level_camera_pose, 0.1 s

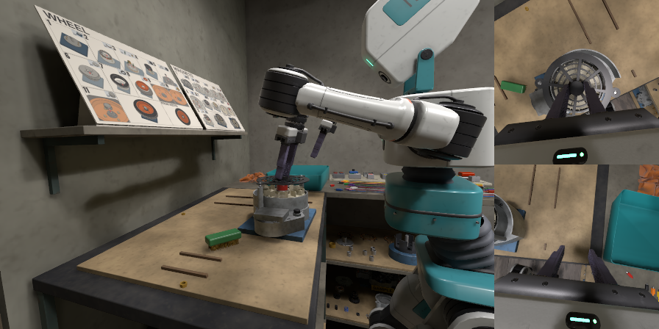R 320 89 1114, -35 93 14, 37 0 93, 60. L 119 129 796, -21 96 17, 63 0 78, 37. Base. Camera 1153, 0 11 99, 100 3 0
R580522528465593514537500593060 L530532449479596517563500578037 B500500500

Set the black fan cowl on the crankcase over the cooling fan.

L530535449479596517563500578000
